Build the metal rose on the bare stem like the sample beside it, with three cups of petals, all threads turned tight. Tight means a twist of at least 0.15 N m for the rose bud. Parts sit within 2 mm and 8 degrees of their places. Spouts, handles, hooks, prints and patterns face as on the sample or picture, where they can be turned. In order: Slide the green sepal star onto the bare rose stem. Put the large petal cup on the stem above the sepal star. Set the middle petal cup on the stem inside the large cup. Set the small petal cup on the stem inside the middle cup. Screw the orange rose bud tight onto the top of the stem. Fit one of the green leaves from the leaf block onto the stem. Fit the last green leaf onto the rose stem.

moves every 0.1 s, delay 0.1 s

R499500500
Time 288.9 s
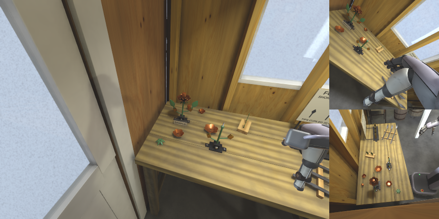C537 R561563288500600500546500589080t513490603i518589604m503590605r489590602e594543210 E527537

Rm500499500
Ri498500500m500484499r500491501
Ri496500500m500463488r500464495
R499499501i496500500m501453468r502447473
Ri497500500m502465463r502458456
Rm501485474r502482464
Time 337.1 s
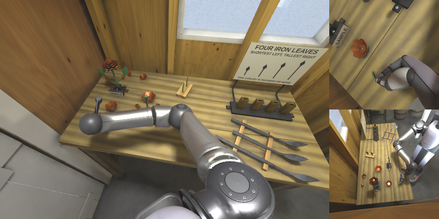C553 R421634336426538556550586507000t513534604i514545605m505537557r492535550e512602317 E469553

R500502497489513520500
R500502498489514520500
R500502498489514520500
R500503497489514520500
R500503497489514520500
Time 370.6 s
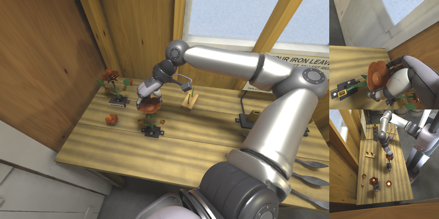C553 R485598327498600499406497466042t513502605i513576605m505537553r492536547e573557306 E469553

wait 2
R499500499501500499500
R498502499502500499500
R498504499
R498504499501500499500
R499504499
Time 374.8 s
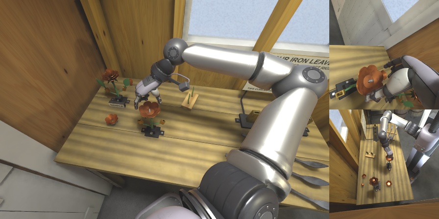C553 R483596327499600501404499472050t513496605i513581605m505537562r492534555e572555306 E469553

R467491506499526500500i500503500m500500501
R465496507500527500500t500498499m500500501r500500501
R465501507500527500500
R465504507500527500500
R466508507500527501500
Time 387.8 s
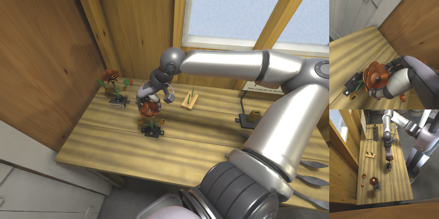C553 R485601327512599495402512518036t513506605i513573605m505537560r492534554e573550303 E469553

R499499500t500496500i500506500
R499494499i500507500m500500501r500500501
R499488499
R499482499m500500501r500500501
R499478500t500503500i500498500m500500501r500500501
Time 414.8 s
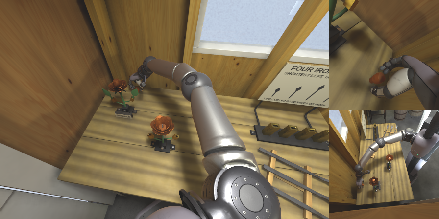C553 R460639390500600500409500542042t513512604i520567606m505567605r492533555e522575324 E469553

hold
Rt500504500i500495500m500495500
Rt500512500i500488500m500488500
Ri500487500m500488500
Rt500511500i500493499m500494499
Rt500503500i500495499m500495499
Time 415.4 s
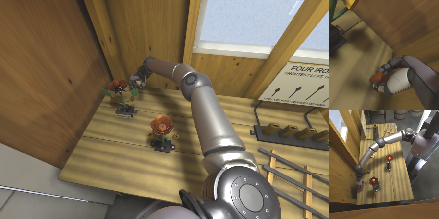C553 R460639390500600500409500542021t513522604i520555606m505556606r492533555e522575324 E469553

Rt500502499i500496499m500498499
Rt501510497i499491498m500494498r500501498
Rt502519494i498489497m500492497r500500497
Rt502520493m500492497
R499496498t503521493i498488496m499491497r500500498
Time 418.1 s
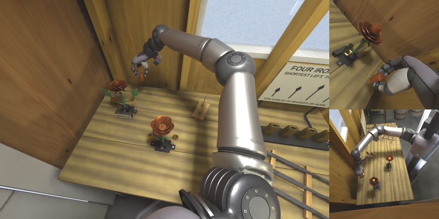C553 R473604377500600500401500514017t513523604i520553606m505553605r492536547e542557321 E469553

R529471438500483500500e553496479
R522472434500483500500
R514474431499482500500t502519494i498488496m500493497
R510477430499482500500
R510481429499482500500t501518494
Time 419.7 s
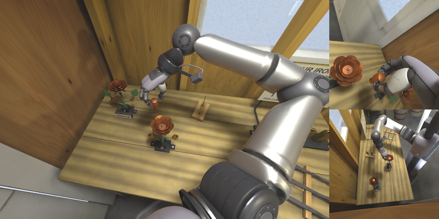C553 R490588323500600500406500466017t513523604i520553606m505552605r492536547e577559304 E469553

hold
R498499500
R497499501 B498499500
R496499502 B497499500
R495499503 B495498500
R494499503 B494498500
R492499505 B492497500
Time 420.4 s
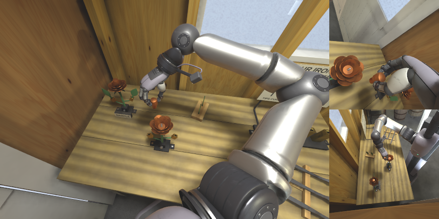C553 R489588324500600500406500466017t513523604i520553606m505552605r492536547e576558304 E469553

R491499506 B492497500
R489499507 B490497500
R488499508 B489497500
R487499509 B488496500
R486499510 B488495500
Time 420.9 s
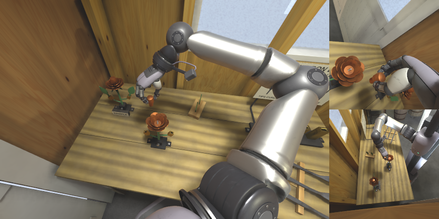C553 R486588326500600500406500466017t513523604i520553606m505552605r492536547e573556306 E469553

R485500512 B487495500
R484500513e485496509 B486495500
R483499512 B485495500
R482499512 B484495500
R482499513 B484495500
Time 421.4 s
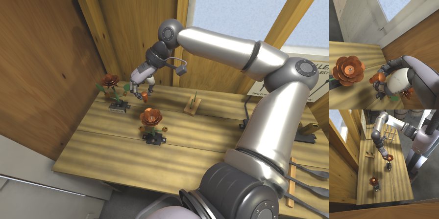C553 R480588331500600500406500466017t513523604i520553606m505552605r492536547e567553309 E469553

R482499514 B484494500
R481499514 B484494500
R481499515 B484494500
R481499514 B484495500
R481499514 B484494500
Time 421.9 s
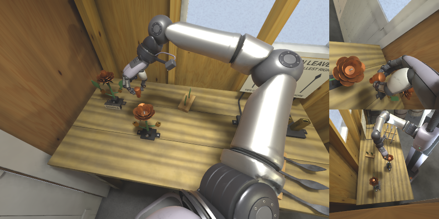C553 R474588337500600500406500466017t513523604i520553606m505552605r492536547e559550313 E469553

R481499514t501520493 B484494500
R482499514 B484495500
R483500514t500517494i498488496m501494497 B484495499
R483500512t501514496i499490497m501495498 B485495499
R484500511 B486495500
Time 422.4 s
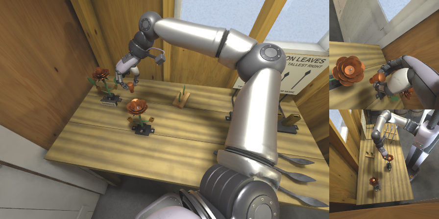C553 R467588342500600500406500466017t512523604i520553606m505553605r492536547e551549315 E469553

R485499512 B487496500
R485499511 B488496500
R486499509 B489496500
R488499508 B490496500
R489499508 B491497500
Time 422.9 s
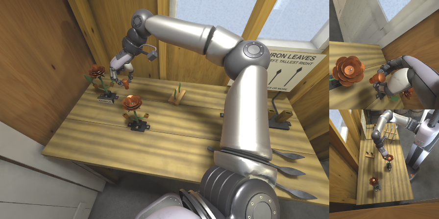C553 R461588347500600500406500466017t512523604i521553606m506553605r492536547e544548318 E469553

R490499507 B493497500
R491499506 B494498500
R493499505 B495498500
R495500503t503515496 B496499500
R496499501 B497499500
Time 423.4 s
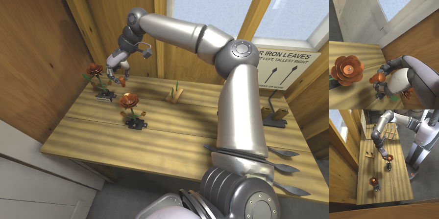C553 R458588350500600500406500466017t512523604i521553606m506553605r492536547e539549318 E469553

hold
hold
hold
hold
hold
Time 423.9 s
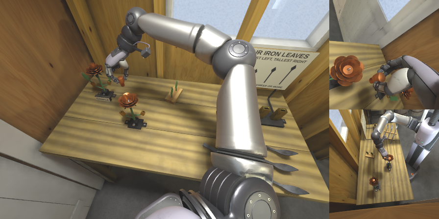C553 R457588351500600500406500466017t513523604i521553606m506553605r492536547e538549319 E469553

R502499494
R504499489
R509499479
R513500471500499500500
R516501466
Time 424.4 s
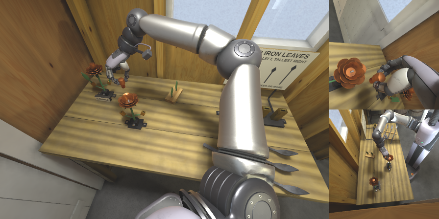C553 R458588348500600500406500466017t513523604i521553606m506553605r492536547e540548318 E469553

R516502467
R512504475500499500500t504517495i497489496m499494498
R507505484t504519494i497488496m499493497
R503509491t504520493m499492497
R501510496m500493497
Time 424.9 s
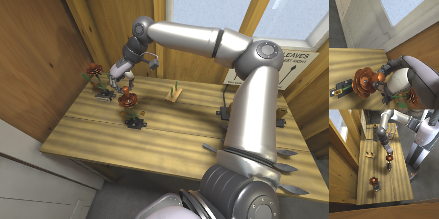C553 R463589338500600500406500465017t514523604i519553606m505552605r492536547e549547316 E469553

R500508498t502520493
Ri498487495
hold
hold
Rt500520493
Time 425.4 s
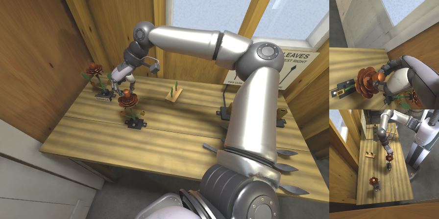C553 R464592338500600500406500465017t515523604i519554606m505552605r492536547e550548316 E469553

hold
R499500499
R498502499t500514496i499490497m500496499
R497505499
R497505499
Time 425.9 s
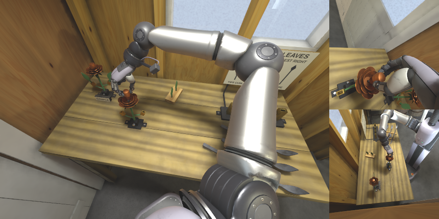C553 R463592338500600500406500465017t514523604i519554606m505553605r492536547e550548316 E469553

R498505499m500495498
R499504499
R499505499
R500505499
R500505499
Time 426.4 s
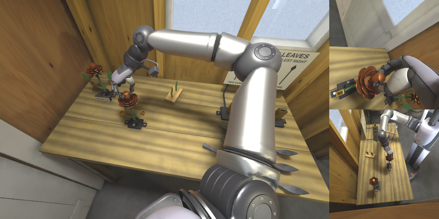C553 R463595338500600500406500465017t513523604i519554606m505553605r492536547e550549316 E469553

hold
hold
R499500499
hold
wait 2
R500501499t500516495i499489496m500494497
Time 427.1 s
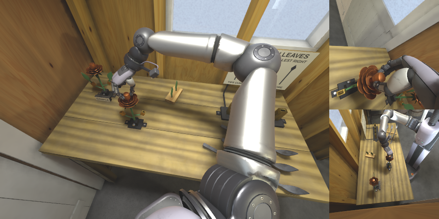C553 R463596338500600500406500465017t513523604i519554606m505553605r492536547e550549316 E469553

R501503498500504500500t500517495i499488496
R501503498500523500500
R501502499500544499500t501518494m500493497e519483485
R500501498500559500500t502519494
R499501498500564500500t504520493i497487496m500491497e502450469
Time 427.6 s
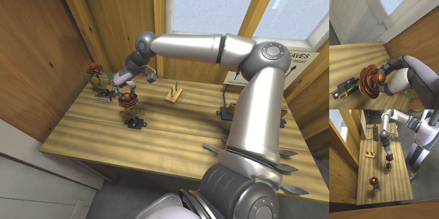C553 R463597338501600500400501490017t510524604i521553605m505553605r492536547e553548315 E469553

R499501498500565501500t505523492i497486495m499489496
R499501498500565501500t506526490i497485494m499488495
R500501498500567500500e443426443
R501501499500571500500t507525491i498487495m500490496
R501501499500574500500t508523492e421453444
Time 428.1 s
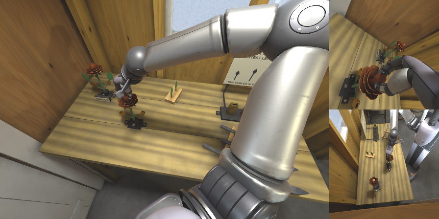C553 R462597338501600499428501569016t509524604i520552605m505553605r492536547e546525300 E469553

R501501499501576500500t508522492i498488496m500490496
R501501499502577499500t508521493m500491496e423487464
R500501498502577499500t507520493m500491497
R499501498501577499500t505519494i497488496m499492497
R499501498500576499500m499493498e439519497
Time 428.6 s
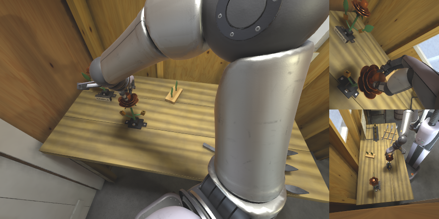C553 R464597339500600499519501598017t513523604i520553606m506552605r492536547e518512283 E469553

R498501498500576499500t503519494
R498501498499576499500t503519494i499489496m500494498e452531515
R498501498499576499500t503518494
R498501498499575499500
R498501498499575499500m500495498
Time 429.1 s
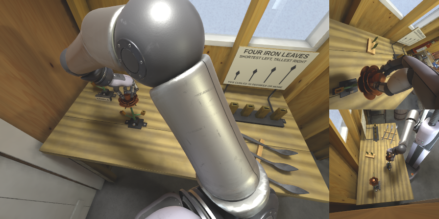C553 R464596339499600500593501536017t512522604i520552605m505552605r492536547e497521285 E469553

R498501498499575499500t505520493m500494497
R498501499499565499500t505521493i498489496m500493497
R498501499499544499500t505522493i497488496m500492497
R499501499499524499500t505523492i497486495m500491496
R499501499499510500500
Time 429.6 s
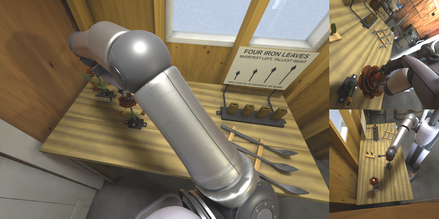C553 R464597338500600501589500455017t512523604i520553606m505553605r492536547e489533294 E469553

Rt505522492i498486495
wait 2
Rt502513497i499492498m500495499
Rt500501500i500499500m500499500
Rt500499500i500501500m500501500
Rt500498500i499502500m500503500
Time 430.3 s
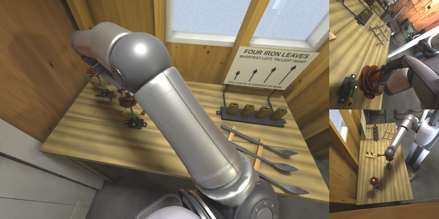C553 R464597338500600501587500450019t513522604i520554606m505553605r492536547e489534295 E469553

hold
hold
R500499499500490500500t500497500i500506500m500504500r500499502
R500499499500469500500i500506499m500504500r500499504
R500499499500448500500i500504499r500499504e504476477
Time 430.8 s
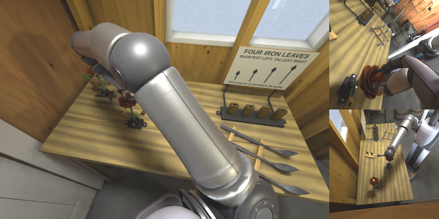C553 R464597338500600500589500454026t513520604i519559606m505558605r492536548e489534295 E469553

R499499498500433500500r500499505
R500499498500427500500i500499500r500499504e518464470
R500499498500425500500r500499504
R500499498500424500500e535464475
R499499498500424500500
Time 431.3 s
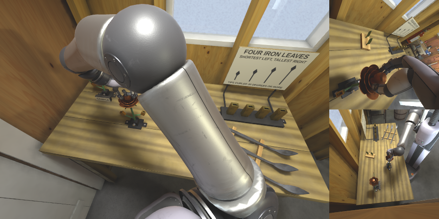C553 R464597338500600500592500538029t513518604i519560605m505560606r492534555e493524285 E469553

R499499498500424500500
R499499498500424501500e555475494
R499499498500424501500
R499499497500423501500e567490515
R499499497500423501500
